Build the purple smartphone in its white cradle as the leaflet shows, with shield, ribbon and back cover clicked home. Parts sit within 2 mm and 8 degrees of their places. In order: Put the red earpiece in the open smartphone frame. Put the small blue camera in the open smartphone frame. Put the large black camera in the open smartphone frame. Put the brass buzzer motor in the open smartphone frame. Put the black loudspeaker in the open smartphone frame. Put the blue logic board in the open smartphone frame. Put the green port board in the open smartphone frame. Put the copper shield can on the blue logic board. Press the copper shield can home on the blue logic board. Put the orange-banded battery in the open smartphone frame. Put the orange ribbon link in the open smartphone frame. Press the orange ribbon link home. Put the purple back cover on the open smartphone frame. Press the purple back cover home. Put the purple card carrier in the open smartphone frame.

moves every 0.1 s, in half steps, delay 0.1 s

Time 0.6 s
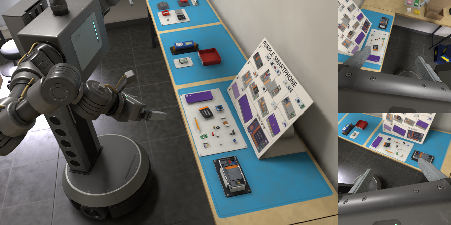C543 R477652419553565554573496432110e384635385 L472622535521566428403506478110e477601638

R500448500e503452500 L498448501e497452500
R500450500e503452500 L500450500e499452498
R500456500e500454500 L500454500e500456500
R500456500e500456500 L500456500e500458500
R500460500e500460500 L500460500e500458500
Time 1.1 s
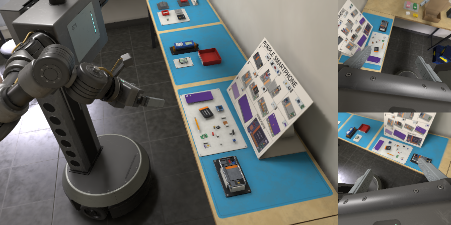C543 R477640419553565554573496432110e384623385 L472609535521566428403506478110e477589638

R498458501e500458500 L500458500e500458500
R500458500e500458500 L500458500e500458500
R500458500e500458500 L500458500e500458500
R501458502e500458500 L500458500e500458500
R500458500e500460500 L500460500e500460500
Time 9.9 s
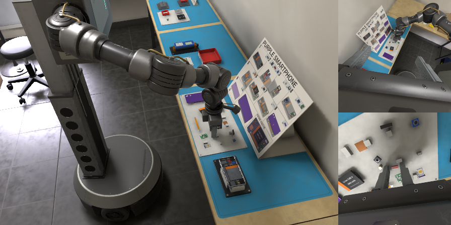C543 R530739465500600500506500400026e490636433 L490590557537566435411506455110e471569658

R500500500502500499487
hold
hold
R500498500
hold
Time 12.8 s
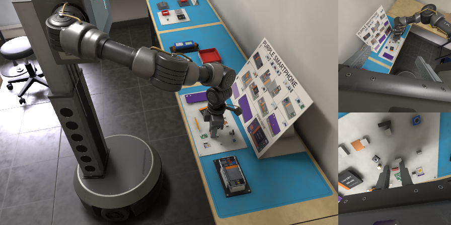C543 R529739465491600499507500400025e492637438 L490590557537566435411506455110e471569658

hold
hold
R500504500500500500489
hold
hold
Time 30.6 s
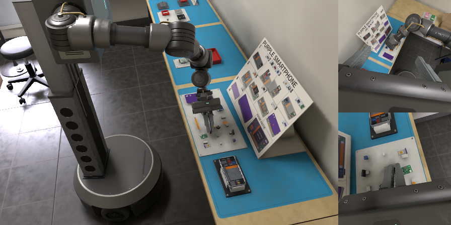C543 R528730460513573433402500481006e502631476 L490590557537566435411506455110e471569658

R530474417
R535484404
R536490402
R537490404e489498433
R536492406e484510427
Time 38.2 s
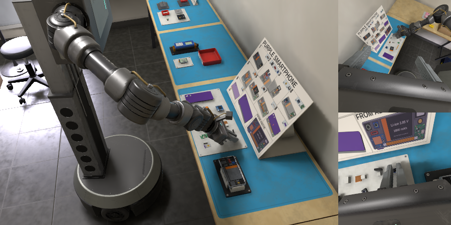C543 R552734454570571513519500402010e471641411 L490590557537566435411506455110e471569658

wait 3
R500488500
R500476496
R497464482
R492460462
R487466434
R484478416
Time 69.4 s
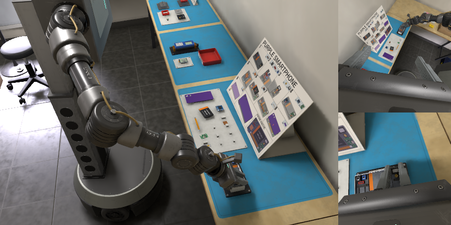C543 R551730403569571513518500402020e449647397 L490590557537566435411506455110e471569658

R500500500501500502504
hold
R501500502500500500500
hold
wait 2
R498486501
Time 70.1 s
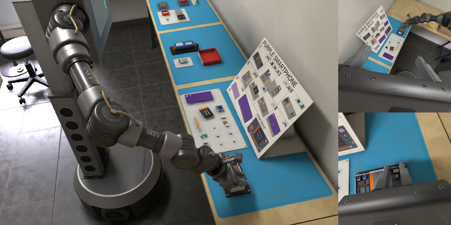C543 R551730403569571513518501402024e449647397 L490590557537566435411506455110e471569658

R498474507500500500520
R498468533
R495474562e497480493
R493486591
R493496608
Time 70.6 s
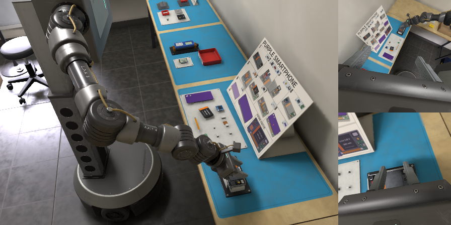C543 R550724414569571513518500402044e448644395 L490590557537566435411506455110e471569658

R491504618
R489504618
R490504616
R491502620501498502500
R491502618
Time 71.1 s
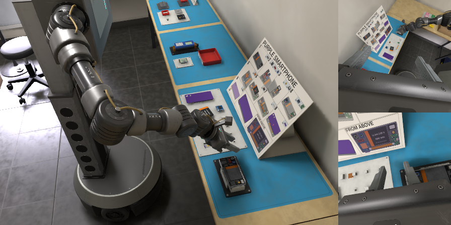C543 R548725444568572513518501402044e454648400 L490590557537566435411506455110e471569658

R489502620
R490504616498500501500e547524544
R491504618e552524550
R491504618e552526557
R489504618
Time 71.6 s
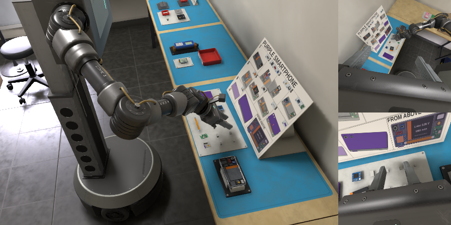C543 R545726474568572513519500402044e466655411 L490590557537566435411506455110e471569658

R489504620
R490506616
R491510598
R493516576
R495522543
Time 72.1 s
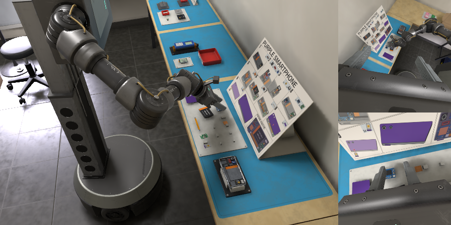C543 R543728500568572513519500402044e476663428 L490590557537566435411506455110e471569658

R498522516
hold
hold
hold
R500500500
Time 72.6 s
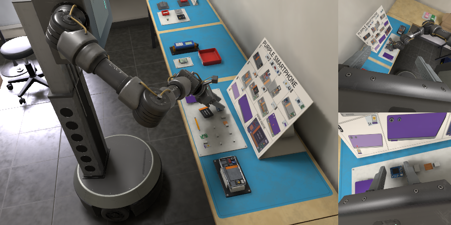C543 R543731502568572513519500402044e476665430 L490590557537566435411506455110e471569658

hold
R500504500
R499512498
R497518499
R498516501
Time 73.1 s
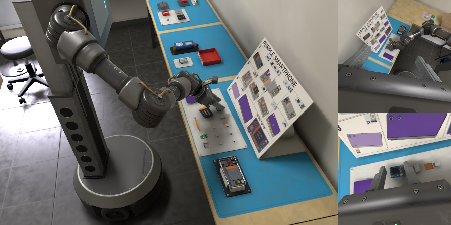C543 R543733502568572513519500402044e476665430 L490590557537566435411506455110e471569658

R501512502
R500510500
hold
hold
hold
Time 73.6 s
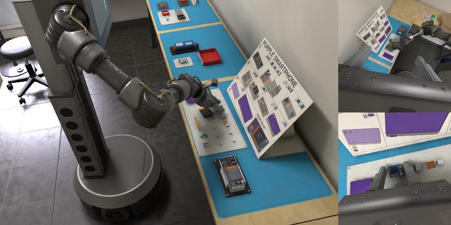C543 R543735502568572513519500402044e476666430 L490590557537566435411506455110e471569658

R500500500500500500488
hold
hold
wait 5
R500488500
R499474496
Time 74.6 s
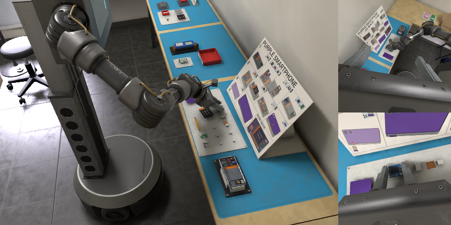C543 R543735502568572513519500402033e476666430 L490590557537566435411506455110e471569658

R499464477
R499462453
R498470423
R495482405
R494492393
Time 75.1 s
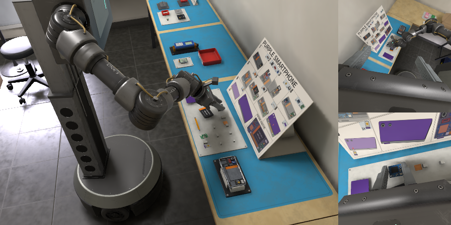C543 R542727491568572513519500402033e471660419 L490590557537566435411506455110e471569658

R493494391
R494494393e449464436
R495494395e451462442
R495494395
R493494395
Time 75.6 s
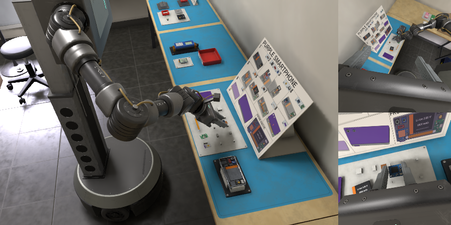C543 R541726464568572513519500402033e457651403 L490590557537566435411506455110e471569658

R494494393
R494494393
R494496393
R496498396
R495508412
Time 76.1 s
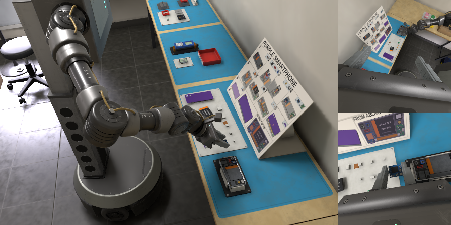C543 R539725437568572513519500402033e445644394 L490590557537566435411506455110e471569658

R497516432
R498520462
R499520486
hold
R501504502
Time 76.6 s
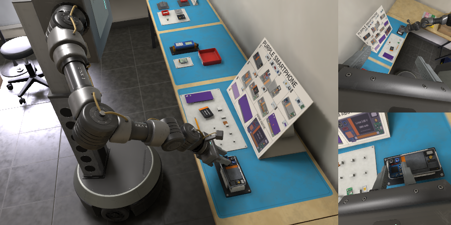C543 R538729425568572513519500402033e443645393 L490590557537566435411506455110e471569658

hold
hold
hold
R499504498
R499506498
R499506498
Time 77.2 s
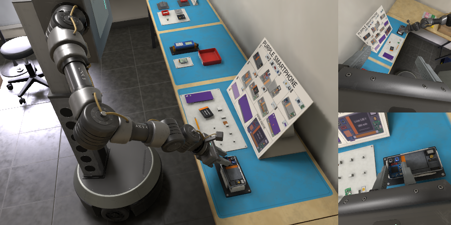C543 R539729425568572513519500402033e443645393 L490590557537566435411506455110e471569658

R500504500
hold
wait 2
R500500500500500500504
hold
hold
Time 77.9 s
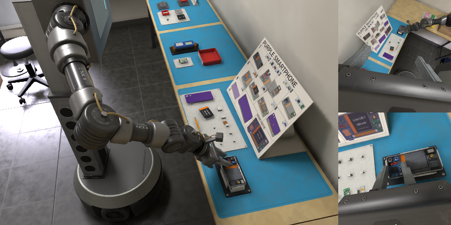C543 R539730425568572513519500402034e443646393 L490590557537566435411506455110e471569658

hold
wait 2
R498488501
R498478505500500500495
R492472524500498500500
R486474546501494502500
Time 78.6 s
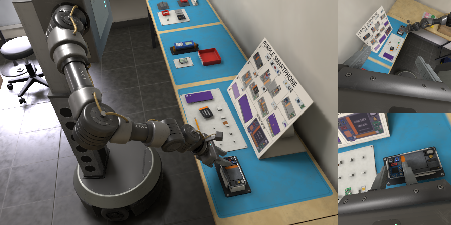C543 R538727425568572513519500402037e442644392 L490590557537566435411506455110e471569658

R477484572501492502500
R472496586500492500500e513500506
R469504596498490501500e517510510
R470506593498490501500e520516513
R468510594501490502500
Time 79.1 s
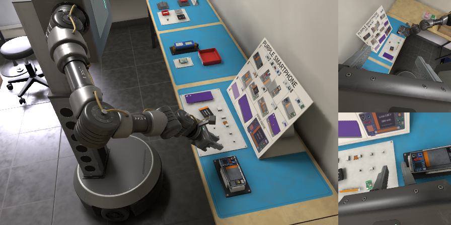C543 R532725445566573517526500403032e445645394 L490590557537566435411506455110e471569658

R470510592501492502500
R473516579501492502500
R480522557500494500500
R489522532
R494520513
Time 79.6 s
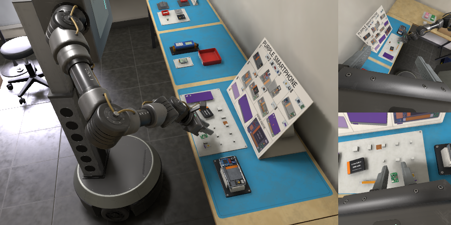C543 R526729464564573522532500405032e449652398 L490590557537566435411506455110e471569658

R498512501
hold
hold
hold
R500508500
R500516500
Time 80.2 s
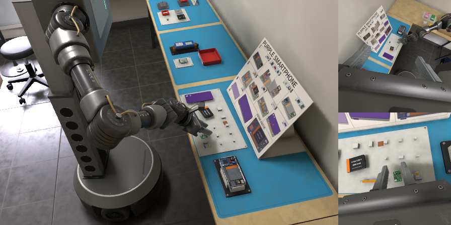C543 R525731464564573522532500405032e449653399 L490590557537566435411506455110e471569658

R500522500
R500522500
R500518500
R501516502
R500510500
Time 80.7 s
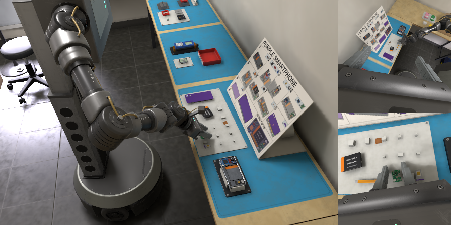C543 R525736464564573522532500405032e449656400 L490590557537566435411506455110e471569658

R500506500
hold
R500502500
R500502500500500500488
hold
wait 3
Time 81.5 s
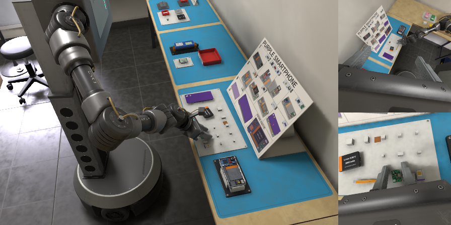C543 R525737465565573522532500405032e449656400 L490590557537566435411506455110e471569658

hold
hold
hold
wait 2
R500490500
R499476498
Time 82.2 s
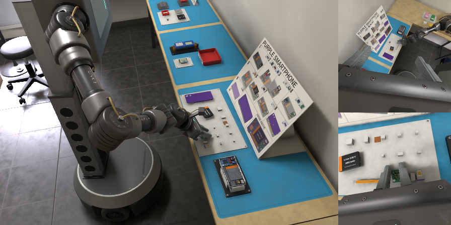C543 R525737465564573522532500405021e449656400 L490590557537566435411506455110e471569658

R507458484500502500500
R511450468
R523456437500504500500
R528472414
R535486398500504500500
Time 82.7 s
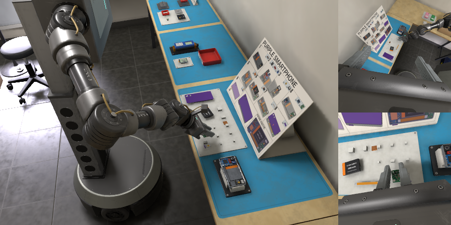C543 R529727453565573520530500405021e446648395 L490590557537566435411506455110e471569658

R536492395500506500500e485470484
R536494395500506500500
R534492396500506500500
R534492396
R534492396500504500500
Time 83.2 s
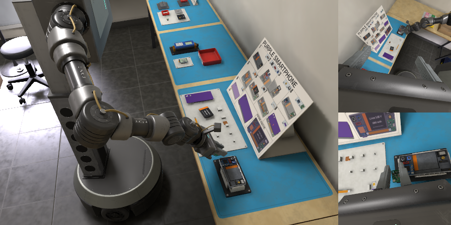C543 R538725427566573518526500403021e443642392 L490590557537566435411506455110e471569658

R533494399500506500500
R533498403500506500500
R530506417
R524514435500504500500
R512518461
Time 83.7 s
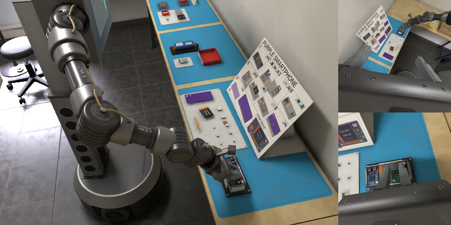C543 R546726404566573516522501403021e445643394 L490590557537566435411506455110e471569658

R503520486
hold
hold
R500500500
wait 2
R501504502497500499500
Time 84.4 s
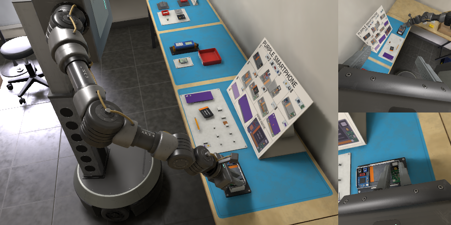C543 R546729402566573515522501402021e446645394 L490590557537566435411506455110e471569658

R499506503
R498506501
R499504498
hold
hold
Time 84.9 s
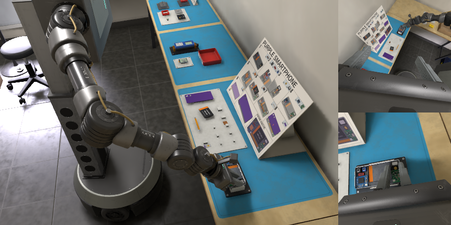C543 R546730402567573514522500402021e446645395 L490590557537566435411506455110e471569658

hold
R501500502500500500505
hold
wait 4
R498488501
R500476504500504500500
